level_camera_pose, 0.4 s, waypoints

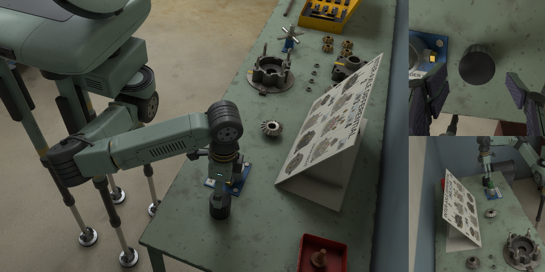R 43 758 513, 0 100 0, -23 0 -97, 76. Camera 865, 0 73 68, 100 0 0
R511689378500600500477500403076

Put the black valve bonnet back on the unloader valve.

R511708378500600500477500403076
